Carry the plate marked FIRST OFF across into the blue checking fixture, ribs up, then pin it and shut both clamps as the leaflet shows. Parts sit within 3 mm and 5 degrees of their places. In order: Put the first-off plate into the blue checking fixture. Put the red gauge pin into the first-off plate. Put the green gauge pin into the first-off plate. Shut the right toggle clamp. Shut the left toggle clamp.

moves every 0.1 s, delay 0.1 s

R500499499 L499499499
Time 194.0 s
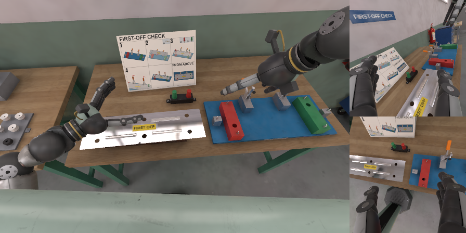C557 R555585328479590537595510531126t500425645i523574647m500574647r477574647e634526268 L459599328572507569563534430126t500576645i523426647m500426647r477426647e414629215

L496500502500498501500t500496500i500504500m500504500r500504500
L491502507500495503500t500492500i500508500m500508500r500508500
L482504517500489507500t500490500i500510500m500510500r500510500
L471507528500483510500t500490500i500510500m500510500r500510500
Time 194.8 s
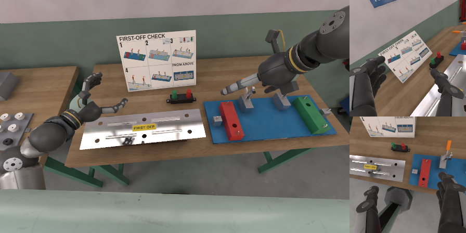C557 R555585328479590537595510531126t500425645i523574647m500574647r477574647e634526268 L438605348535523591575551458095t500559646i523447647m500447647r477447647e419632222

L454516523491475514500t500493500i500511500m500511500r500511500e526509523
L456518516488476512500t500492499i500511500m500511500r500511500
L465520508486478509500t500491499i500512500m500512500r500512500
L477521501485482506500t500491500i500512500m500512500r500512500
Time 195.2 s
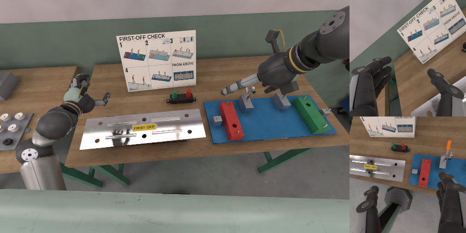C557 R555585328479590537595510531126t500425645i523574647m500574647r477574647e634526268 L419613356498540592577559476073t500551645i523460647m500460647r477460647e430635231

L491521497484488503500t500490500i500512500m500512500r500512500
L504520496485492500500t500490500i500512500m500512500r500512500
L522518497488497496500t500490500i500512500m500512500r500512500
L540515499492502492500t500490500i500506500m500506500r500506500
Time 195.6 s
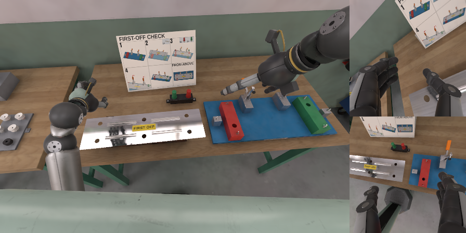C557 R555585328479590537595510531126t500425645i523574647m500574647r477574647e634526268 L421623355488558580579554473049t500541645i523474647m500474647r477474647e431636232

L549503505500505491500t500489500i500505500m500505500r500505500
L548493509507506493500t500488500
L538488508510504495500t500488500e443489506
L527487506510502496500t500495499i500503499m500503499r500503499e447486512
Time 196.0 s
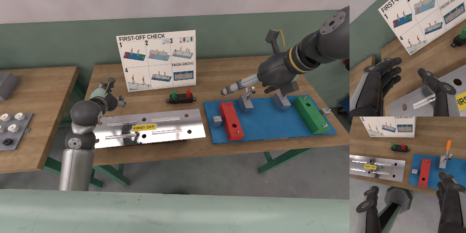C557 R555585328479590537595510531126t500425645i523574647m500574647r477574647e634526268 L441621358499554584583548470032t500528645i523479647m500479647r477479647e416633234

L518487505509501497500t500488496i500507498m500507498r500507498e465488514
L514487504509500498500t500497500i500499500m500499500r500499500e482493513
L513485503510499499500t500495499i500501500m500501500r500501500
L512482502512497499500t500501502i500496501m500496501r500496501
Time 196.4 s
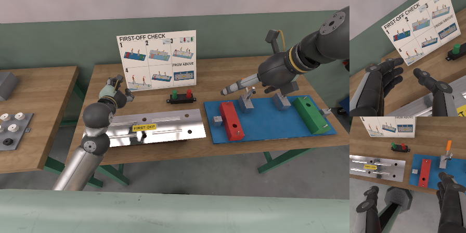C557 R555585328479590537595510531126t500425645i523574647m500574647r477574647e634526268 L449615361501542591584548476023t500522644i523481646m500481646r477481646e407630240

L508478500515494501500t500501501
R499499498 L503474496518489503500
L498474490519486506500i500499500m500499500r500499500
L493478484517484509500
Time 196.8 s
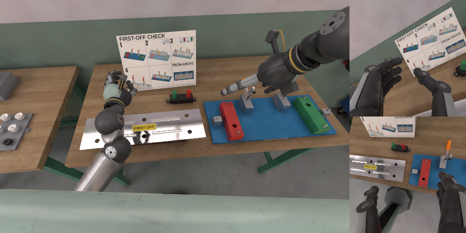C557 R555585328479590537595510531126t500425645i523574647m500574647r477574647e634526268 L449603359484515598583556505026t500522645i523479647m500479647r477479647e421634239

L490483477514482511500
L489490472511482513500e526503483
L493500465508483518500e516500476
L501513458503486523500e516497460
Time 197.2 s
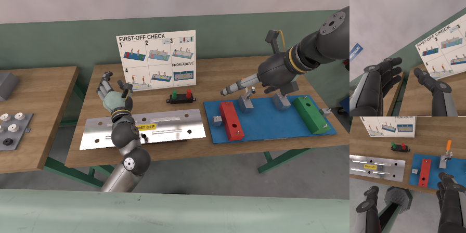C557 R555585328479590537595510531126t500425645i523574647m500574647r477574647e634526268 L445600348462497593568567530026t500522645i523479647m500479647r477479647e432636231

L510525456498491524500e512493451
L518535459493497523500
R499499499 L522542464490503521500
L522546468488507518500
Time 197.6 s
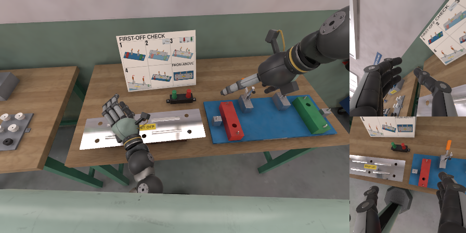C557 R555585328479590537595510531126t500425645i523574647m500574647r477574647e634526268 L452613331459490591539588527026t500522645i523479647m500479647r477479647e432632212

L521548469486509515500
L519547470486510513500
L518548468486511512500
L516548467485512512500e476487483
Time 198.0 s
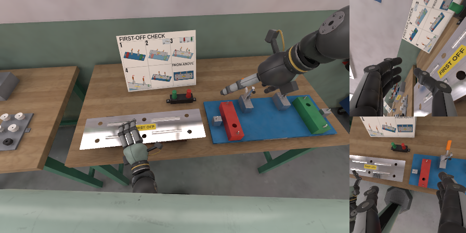C557 R555585328479590537595510531126t500425645i523574647m500574647r477574647e634526268 L461635318474502597521598504026t500522645i523479647m500479647r477479647e423626201

L513546466485512510500e476487486
L509543467485511509500e479487488
L507534473488508507500
L505523482492506505500
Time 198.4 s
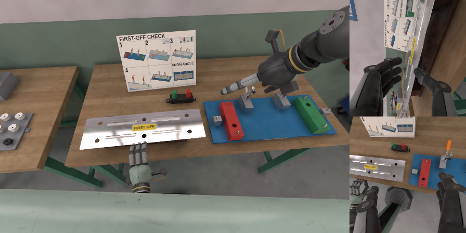C557 R555585328479590537595510531126t500425645i523574647m500574647r477574647e634526268 L467653304488519597505598482026t500522645i523479647m500479647r477479647e415621196

L502512490496503503500
L500505495498501501500
L500501498
hold
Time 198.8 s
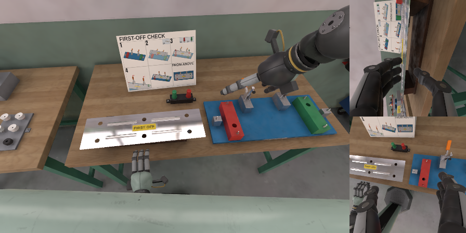C557 R555585328479590537595510531126t500425645i523574647m500574647r477574647e634526268 L467657302490522597502597478026t500522645i523479647m500479647r477479647e414620195

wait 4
L498499498
hold
hold
L499499500t500499500
L500499507501500500500
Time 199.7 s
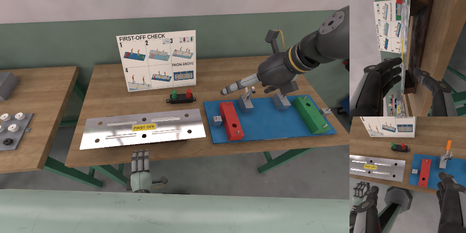C557 R555585328479590537595510531126t500425645i523574647m500574647r477574647e634526268 L467656301490523597502597478026t500522645i523479647m500479647r477479647e413620195

L500500516502500500500t500495498i500503499m500503499r500503499
L499500526502501500500t500499500i500501500m500501500r500501500
L498500534503501500500t500498500i500501500m500501500r500501500
L497500537t500492498i500504499m500504499r500504499
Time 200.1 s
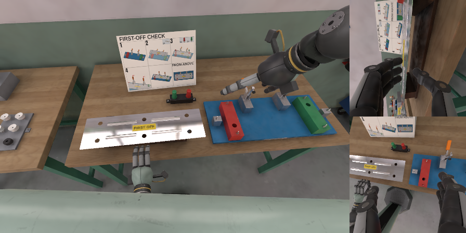C557 R555585328479590537595510531126t500425645i523574647m500574647r477574647e634526268 L467656310491520598502598480022t500520644i523480646m500480646r477480646e415624201

L496501537501500500500t500500501i500501500m500501500r500501500
L495501537t500498500i500501500m500501500r500501500
L495500535501500500500t500503501i500500501m500500501r500500501e502510527
L496500529
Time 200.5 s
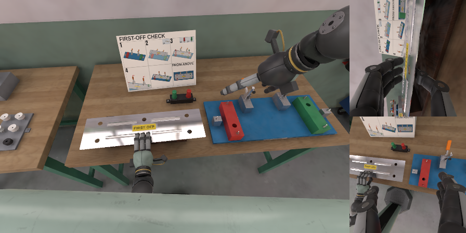C557 R555585328479590537595510531126t500425645i523574647m500574647r477574647e634526268 L466657328491517598502598483018t500517644i523482646m500482646r477482646e417629212

L496500521
L497500511
hold
hold
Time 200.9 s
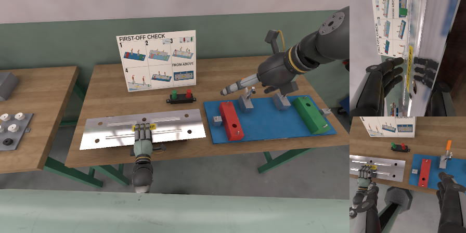C557 R555585328479590537595510531126t500425645i523574647m500574647r477574647e634526268 L465658334491517598502598483020t500519645i523482647m500482647r477482647e417630216

hold
Lt500499500i500502500m500502500r500502500
Lt500495500i500506500m500506500r500506500
hold
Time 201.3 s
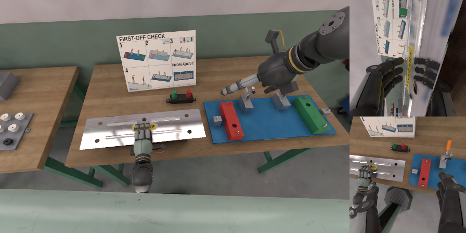C557 R555585328479590537595510531126t500425645i523574647m500574647r477574647e634526268 L465658334491517598502598483017t500518645i523484647m500484647r477484647e417630216

Lt500495500i500506500m500506500r500506500
Lt500495500i500506500m500506500r500506500
Lt500495500i500506500m500506500r500506500
Lt500501500i500506500m500506500r500506500
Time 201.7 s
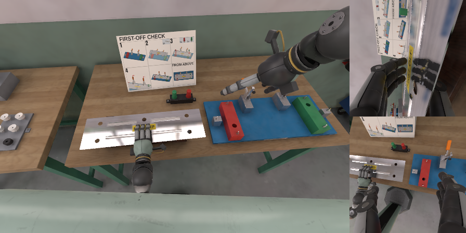C557 R555585328479590537595510531126t500425645i523574647m500574647r477574647e634526268 L465658334491517598502598483005t500513645i523491647m500491647r477491647e417630216

Lt500497499i500502499m500502499r500502499
L500498499t500488494i500505497m500505497r500505497
L500492499503500500500t500478488i500509494m500509494r500509494
L499484499506500500500t500471483i500513493m500513493r500513493
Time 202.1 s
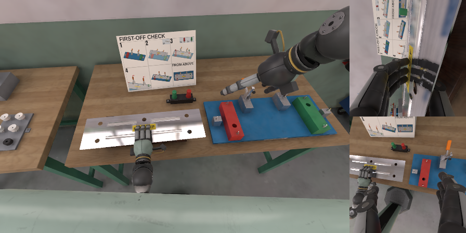C557 R555585328479590537595510531126t500425645i523574647m500574647r477574647e634526268 L466657334491516598501599484000t500511644i523496645m500497644r477497644e417630215

L497475502508499501500m500510495r500510495
L494470504508498501500i500510495m500510495
L488471511506497501500t500474484r500511495
L481475517504495500500m500511495
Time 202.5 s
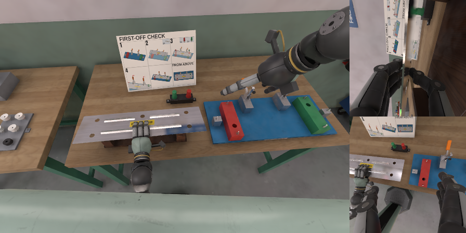C557 R555585328479590537595510531126t500425645i523574647m500574647r477574647e634526268 L463646337488506599501600494000t500510643i523497644m500497644r477496645e417630217

L477479521502494500500
L476480522501494500500
L476481523500494500500
L476481522500493500500
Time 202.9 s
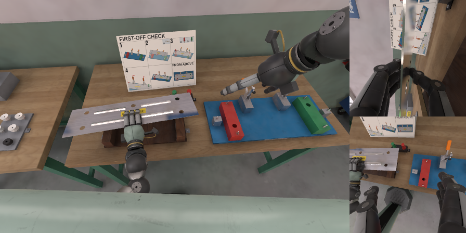C557 R555585328479590537595510531126t500425645i523574647m500574647r477574647e634526268 L452637348478505597501600495000t500510643i523497644m500497645r477497645e417632222

L476481522501493500500e502504521
L476482521501494500500
L480485517500495500500
L486488512500496500500
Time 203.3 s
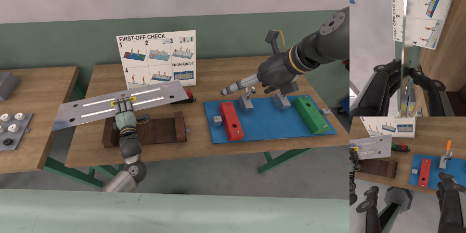C557 R555585328479590537595510531126t500425645i523574647m500574647r477574647e634526267 L443632356471505595501600495000t500510643i523497644m500497645r477497645e418633230

L493492505
L498496500
hold
hold
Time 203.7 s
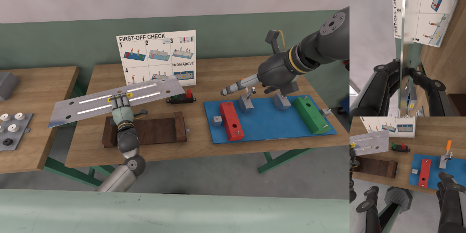C557 R555585328479590537595510531126t500425645i523574647m500574647r477574647e634526267 L442631358469505595501600495000t500510643i523497644m500497645r477497645e419633231

hold
B500497499
B500490498
B500483496
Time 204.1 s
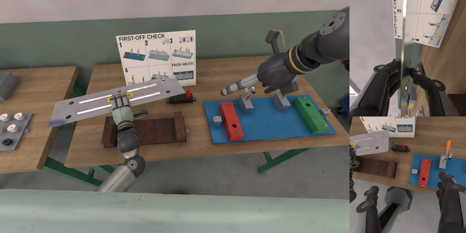C557 R555585328479591537595509531126t500425645i523574647m500574647r477574647e635526267 L442631358469505595502600495000t500510643i523497644m500497645r477497645e420633231

B500476494
B500470492
B500463491
B500457489
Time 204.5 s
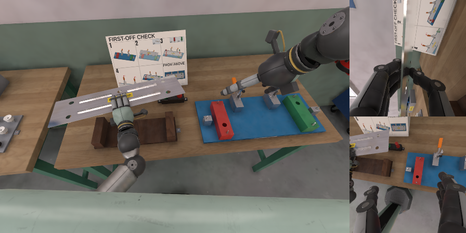C557 R555585328479591537595510531126t500425645i523574647m500574647r477574647e635526267 L442631358469505595501600495000t500510643i523497644m500497645r477497645e420633231

B500453488
B499447486
B499443486
B500439484
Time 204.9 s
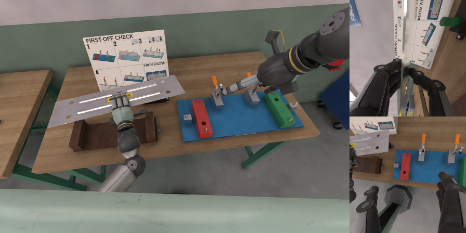C557 R555585328479591537595510531126t500425645i523574647m500574647r477574647e635526267 L442631358469505595501600495000t500510643i523497644m500497645r477497645e419633231

B500436483
B499433483
B499431483
B499429482
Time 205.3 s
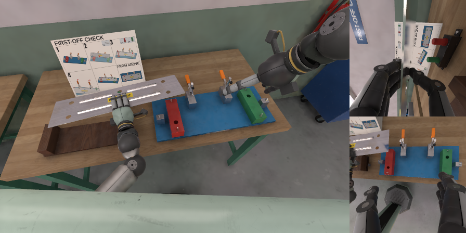C557 R555585328479590537595510531126t500425645i523574647m500574647r477574647e630526268 L442631358469505595501600495000t500510643i523497644m500497645r477497645e415633231

B499430482
B499430482
B500431483
B500432483
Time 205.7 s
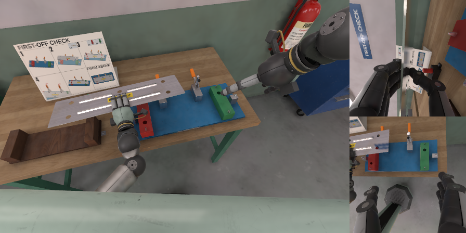C557 R555585328479590537595510531126t500425645i523574647m500574647r477574647e634526267 L442631358469505595501600495000t500510643i523497644m500497645r477497645e419633231

B499437484
B499439484
B500442485
Lt500475485m500511494r500512493 B500446486
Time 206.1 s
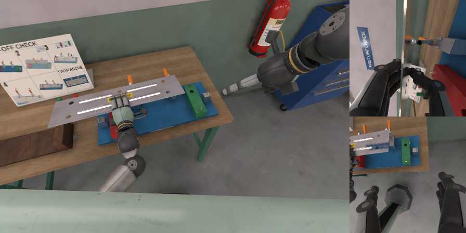C557 R554585328479590537595510531126t500425645i523574647m500574647r477574647e631526268 L441630358469505595501600495000t500510643i523497644m500497645r477497645e415633231

B500451488
B500456489
B500462490
B499469492
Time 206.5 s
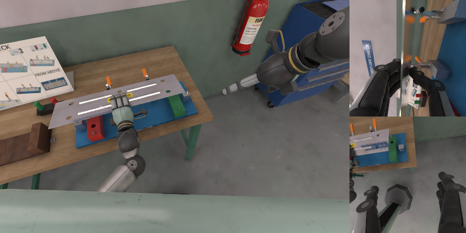C557 R554585328478590537595510531126t500425645i523574647m500574647r477574647e631526268 L441630358469505595501600495000t500510643i523497644m500497644r477497644e416633231

B499475494
B500482496
B501488497
hold
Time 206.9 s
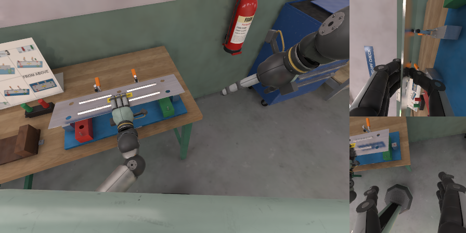C557 R554585328479590537595510531126t500425645i523574647m500574647r477574647e633526268 L441630358469505595501600495000t500510643i523497644m500497644r477497644e418633232

hold
hold
hold
hold
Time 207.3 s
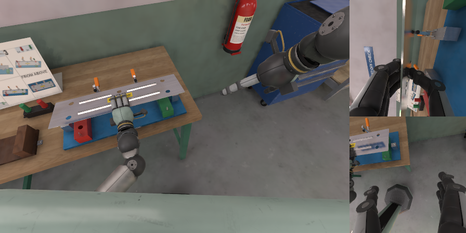C557 R555585328479590537595510531126t500425645i523574647m500574647r477574647e635526267 L442631358469505595501600495000t500510643i523497644m500497644r477497644e419633231

hold
hold
hold
hold
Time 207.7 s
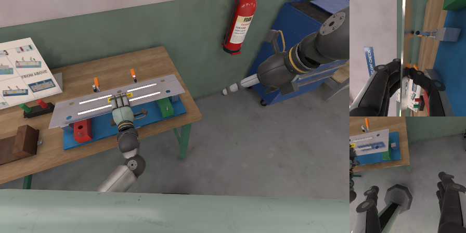C557 R555585328479590537595510531126t500425645i523574647m500574647r477574647e634526267 L442631358469505595501600495000t500510643i523497644m500497644r477497644e419633231

hold
L497505498
L495514499
L491525501501499501500
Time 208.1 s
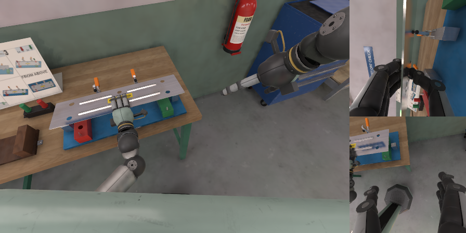C557 R555585328479590537595510531126t500425645i523574647m500574647r477574647e634526268 L441634358469505595501600495000t500510643i523497644m500497644r477497644e418633231

L488531504
L488530510501499501500
L490524515
L494520512500500499500
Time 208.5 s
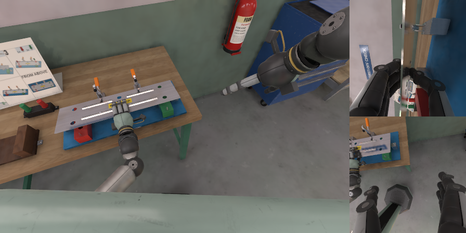C557 R555585328479590537595510531126t500425645i523574647m500574647r477574647e634526267 L436648364468503595500600496000t500510643i523497644m500497644r477497644e419634234

L497517505498500499500
L499514500497500499500
L499511498497500499500
L500508498495500498500
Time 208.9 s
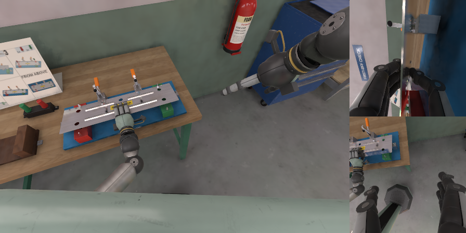C557 R555585328479590537595510531126t500425645i523574647m500574647r477574647e634526267 L436655364468508594502600492000t500510643i523497644m500497644r477497644e420634235

L500507499494500497500
L500505499494500498500
L499504499495500498500
L499502499r500511495
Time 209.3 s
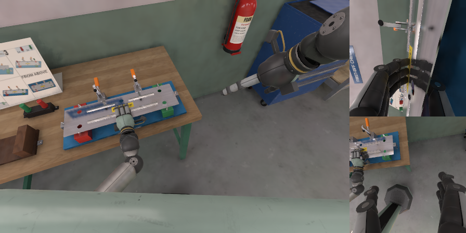C557 R555585328479590537595510531126t500425645i523574647m500574647r477574647e634526267 L436658364468516593504599485000t500510644i523497644m500497644r477497644e420634234

hold
hold
L499499499499500500500t500486493i500505497m500506497r500506497
Lt500501500i500501500m500501500r500501500e497499503
Li500499500m500499500r500499500
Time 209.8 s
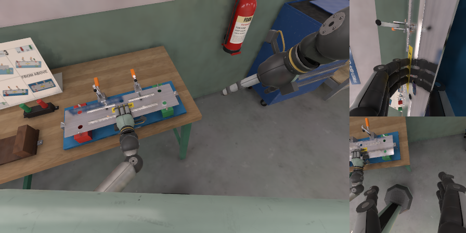C557 R555585328479590537595510531126t500425645i523574647m500574647r477574647e634526268 L436658365468517593505599483000t500511644i523496644m500497644r477497644e420634235

hold
Lt500499499i500499500m500499500r500498500
L499499498t500500499i500498500m500498500
L502499491t500504499i500494500m500494500r500494500
L506499481t500510500i500488501m500487501r500488501
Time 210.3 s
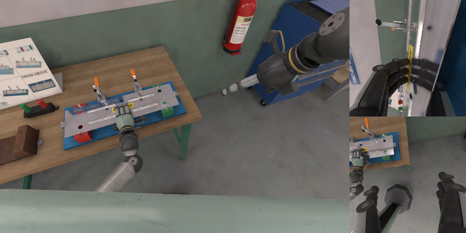C557 R555585328479590537595510531126t500425645i523574647m500574647r477574647e634526268 L436658363468517593505598483003t500514644i523493644m500494644r477494644e419634234

L511498469499500499500t500514501i500485502m500485502r500484502
L514498460t500514501i500484502m500484502r500484502
L516498457499499499500t500513501i500485501m500486501r500485501
L514496458499499499500t500508500
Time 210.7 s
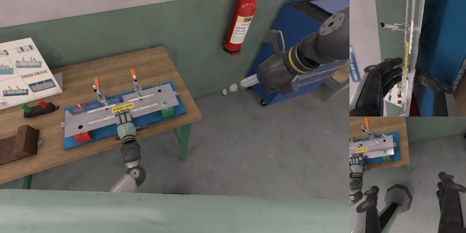C557 R555585328479590537595510531126t500425645i523574647m500574647r477574647e634526268 L442657348468519593506598482035t500528645i523476646m500476646r477476646e420633223

L504482466499500500500t500503500m500494500e491493476
L491468476500501500500t500501500
L477462491502500496500
L467464502503497491500
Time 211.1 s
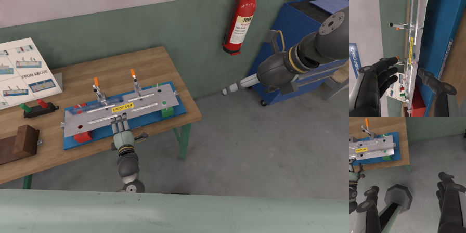C557 R555585328479590537595510531126t500425645i523574647m500574647r477574647e634526268 L439646338469521593509598481044t500532645i523470646m500470646r477470646e414629215

L462473511503494487500
L462483516503492485500
L463488518504491484500
L463490518503490483500e489500517
